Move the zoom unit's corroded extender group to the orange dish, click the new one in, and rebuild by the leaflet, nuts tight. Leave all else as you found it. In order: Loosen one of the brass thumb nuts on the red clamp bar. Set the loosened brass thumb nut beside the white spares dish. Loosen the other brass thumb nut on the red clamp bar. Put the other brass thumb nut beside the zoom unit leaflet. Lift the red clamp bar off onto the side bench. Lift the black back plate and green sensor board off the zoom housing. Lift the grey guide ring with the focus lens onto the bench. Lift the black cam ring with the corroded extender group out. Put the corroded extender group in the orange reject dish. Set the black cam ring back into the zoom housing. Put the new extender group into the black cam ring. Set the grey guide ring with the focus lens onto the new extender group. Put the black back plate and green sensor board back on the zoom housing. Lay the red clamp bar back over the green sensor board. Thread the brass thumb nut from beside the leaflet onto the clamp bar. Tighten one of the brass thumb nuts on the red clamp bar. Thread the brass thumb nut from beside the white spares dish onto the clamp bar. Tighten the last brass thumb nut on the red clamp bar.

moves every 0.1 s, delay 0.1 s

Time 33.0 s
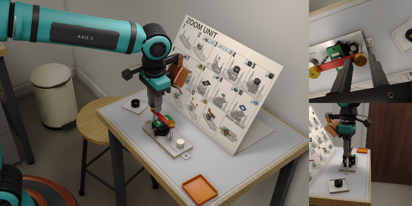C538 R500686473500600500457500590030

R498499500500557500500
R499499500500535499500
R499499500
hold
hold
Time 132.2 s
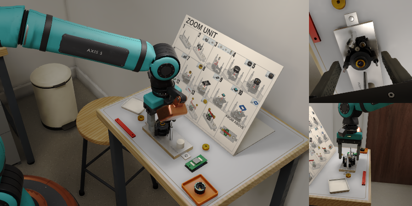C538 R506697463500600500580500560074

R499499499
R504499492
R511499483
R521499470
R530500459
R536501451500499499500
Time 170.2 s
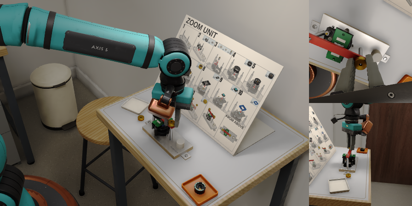C538 R513688454500600500594500465021

R499499500500573500500
R499499500500554500500
hold
hold
hold
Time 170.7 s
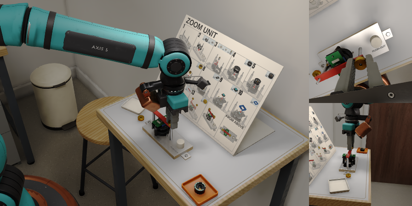C538 R513688454500600500538500408021

hold
hold
R499499500500477500510
R499499500500454500509
R499498500500435500500
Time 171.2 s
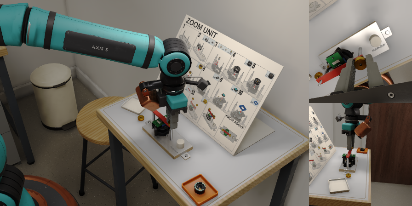C538 R513688454500600500536500407024

R499498500500428500500
R499498500500425500500
R499499500500424500500
R499499500500424500500
R498499500500424500500
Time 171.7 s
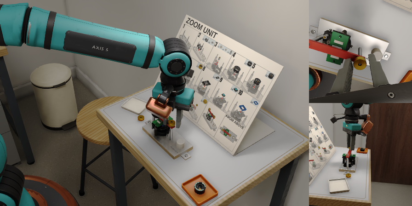C538 R513687454500600500597500475030

R498498500500424500500
R498498500500424499500
R499498500500424499500
R499499500500424499500
R499499500500424500500
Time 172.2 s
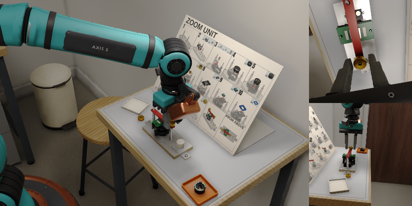C538 R513687454500600500571500571030

R499499500500424500500
R499499500500423500500
R499499500500423500500
R498499500500424500500
R498498500500424500500
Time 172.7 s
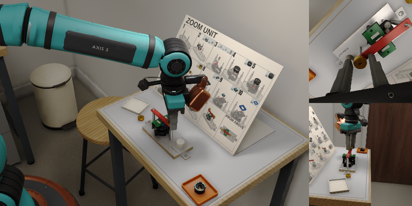C538 R513688454500600500485500599030

R499498500500424500500
R499498500500424500500
R499499500500424500500
R499499500500424500500
R499499500500424500500
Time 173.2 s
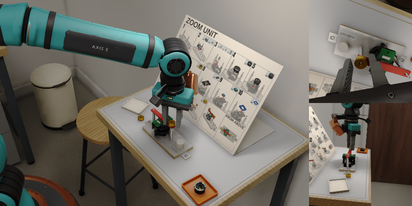C538 R513687454500600500404500527030

R499498500500424500500
R499498500500423501500
R498498500500423501500
R499499500500424501500
R499499500500428500500
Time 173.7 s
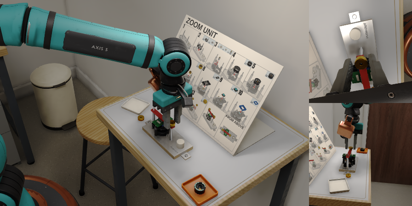C538 R513687454500600500429500430030

R499499500500447500500
R499499500500469500500
hold
hold
hold
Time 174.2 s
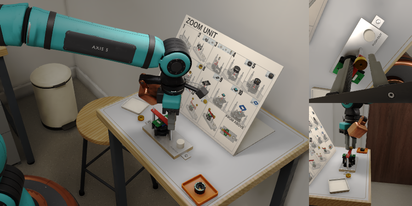C538 R513688454500600500487500401030

hold
R498498500500523500471
R498498500500547500500
R498499500500565500500
R498499500500572500500
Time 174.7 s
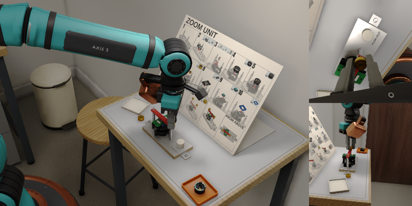C538 R513688454500600500477500403021

R499499501500575500500
R499499501500576500500
R499499501500577500500
R499499501500577500500
R499499501500577499500
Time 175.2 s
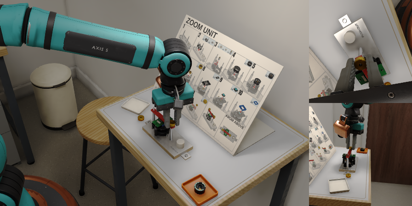C538 R513688453500600500403500475021

R500499501500576499500
R500499501500576499500
R500499501500576499500
R500499501500577499500
R501499501500577499500
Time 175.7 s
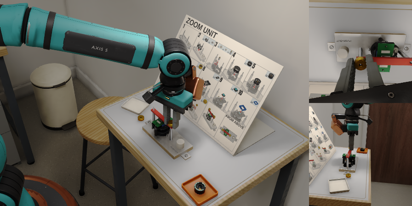C538 R512688453500600500429500571021

R501499501500577499500
R501499501500577499500
R501499500500577499500
R501499500500576500500
R501499500500576500500
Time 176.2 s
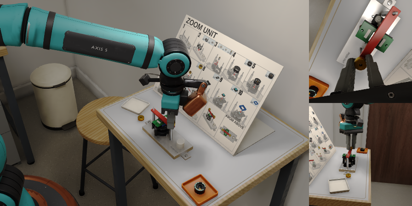C538 R512688454500600500515500599021

R501499500500576500500
R501499500499577500500
R500499499499577500500
R500499499499577500500
R500499499499577500500
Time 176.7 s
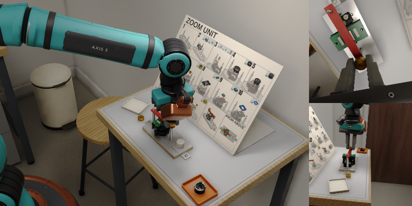C538 R513688454500600501596500527021

R500499499499576500500
R500499499500576500500
R499499499500576500500
R499499499500573500500
R499499499500554500500
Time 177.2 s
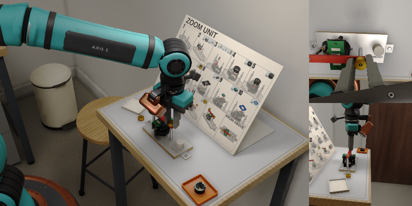C538 R513688454500600500579500438021

hold
hold
R499499500500505500500
hold
hold
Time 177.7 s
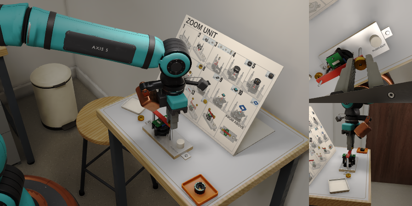C538 R513688454500600500532500405021

hold
R499499500500477500510
R499499500500454500509
R499499500500436500500
R498498500500429500500
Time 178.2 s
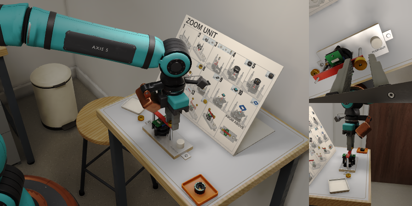C538 R513688454500600500549500413030

R498498500500427500500
R498498500500426500500
R499498500500426500500
R499499500500425500500
R499499500500425499500
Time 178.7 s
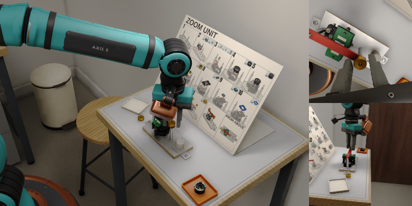C538 R513688454500600500600500493030

R499499500500425499500
R499498500500425499500
R499498500500426500500
R498499500500426500500
R498499500500425500500
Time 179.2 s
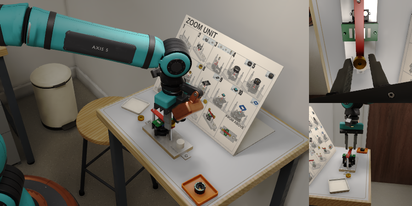C538 R513688454500600500558500581030

R498499500500425500500
R499498500500425500500
R499498500500425500500
R499499500500426500500
R499499500501426500500
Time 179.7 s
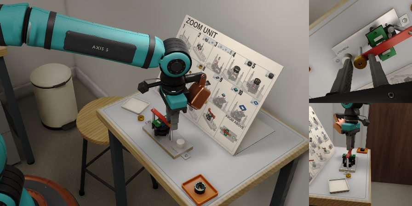C538 R513688454500600500461500592030

R499499500501429500500
R499499500501448500500
R499498500500470500500
hold
hold
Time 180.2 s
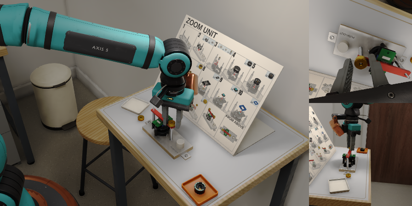C538 R513688454500600500406500533030

hold
hold
R498499500500522500471
R498499500500545500500
R499499499500564499500
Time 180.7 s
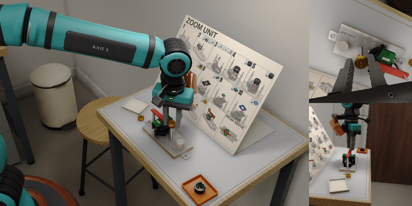C538 R513688454500600500406500534021

R499499499500571499500
R499499500500574499500
R499499500500574500500
R499499500500574500500
R499499500500574500500
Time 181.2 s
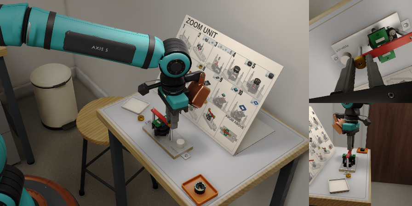C538 R513688454500600500461500592021

R499499500500575500500
R499499500500575500500
R499499500500575500500
R499499500500575500500
R499499500500575500500
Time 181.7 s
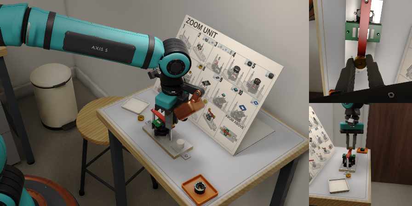C538 R513688454500600500566500575021

R499499501500572500500
R499499501500560500500
R499499500500487500500
hold
hold
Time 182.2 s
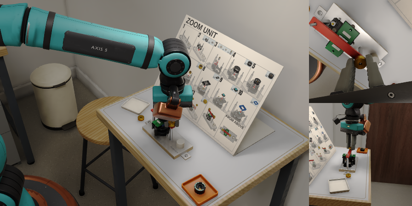C538 R513688454500600500600500503021

hold
hold
R499499500500515499500
R499499500500535499500
R499499500500552499500
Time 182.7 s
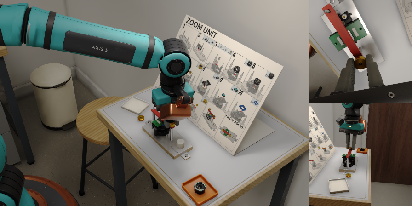C538 R513688454500600500595500532021

R499499500500558500500
R499499500500561500500
R499499500500558500500
R499499500500544500500
hold
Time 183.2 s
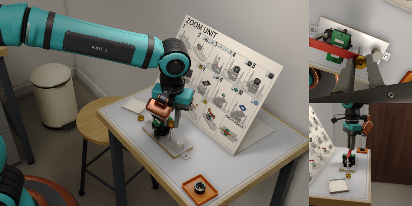C538 R513688454500600500592500460021

hold
hold
hold
hold
R499499500500501499514
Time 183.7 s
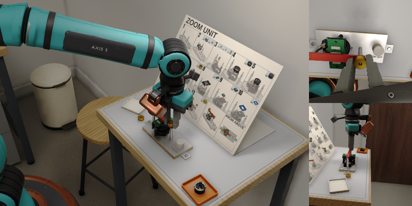C538 R513688454500600500581500441021

hold
hold
R499498500500500500500
R499497500
R499490500500498500500
R497482501500494500500
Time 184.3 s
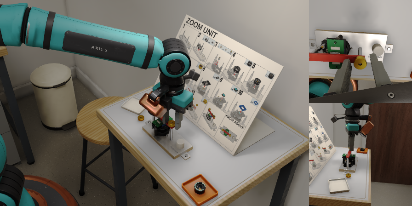C538 R513688454500600500580500440035

R495476504500481500500
R492474508500467500500
R488476512500452500500
R486479515500441500500
R483484518500434500500
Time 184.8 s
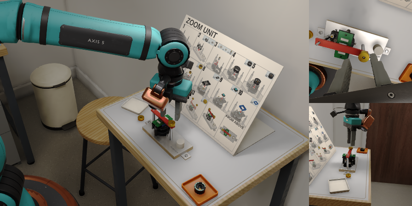C538 R512681455500600500592500460035

R482488519500431500500
R481491521500430500500
R480494521500430499500
R480497522500430499500
R480500522500430500500
